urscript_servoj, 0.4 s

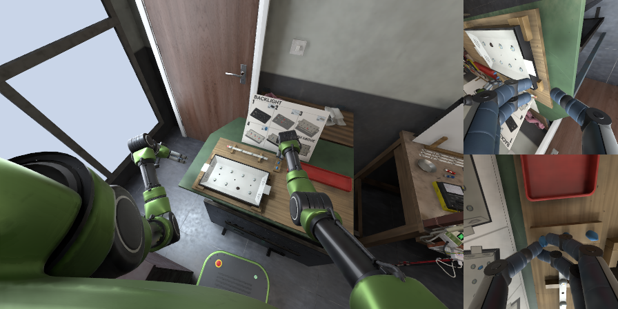R joints -15 38 47 -17 -47 -153, 732 -75 890, 0 0 -100, -100 9 0, 0, tips 0 -6 144, 12 15 147, -12 1 143. L joints 40 9 100 16 -88 -131, 504 411 965, 30 -63 -72, 32 77 -54, 26, tips 0 22 145, 12 -21 147, -12 -21 147. Torso joints 715. Base. Camera 104 23 1710, 55 17 -82, 29 -96 0
servoj([-0.2545, 0.6622, 0.8150, -0.2960, -0.8265, -2.6732]) # right
rq_move(255) # right
set_thumb([0.000, -0.006, 0.144]) # right
set_index([0.012, 0.015, 0.147]) # right
set_middle([-0.012, 0.001, 0.143]) # right
servoj([0.6942, 0.1509, 1.7456, 0.2719, -1.5274, -2.2926]) # left
rq_move(203) # left
set_thumb([0.000, 0.022, 0.145]) # left
set_index([0.012, -0.021, 0.147]) # left
set_middle([-0.012, -0.021, 0.147]) # left
set_torso([0.715])
set_base([0.000, 0.000, 0.0000])

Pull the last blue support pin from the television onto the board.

servoj([-0.2537, 0.6684, 0.7796, -0.3041, -0.7975, -2.6622]) # right
set_thumb([0.000, 0.007, 0.138]) # right
set_index([0.012, -0.004, 0.138]) # right
set_middle([-0.012, -0.006, 0.140]) # right
rq_move(202) # left
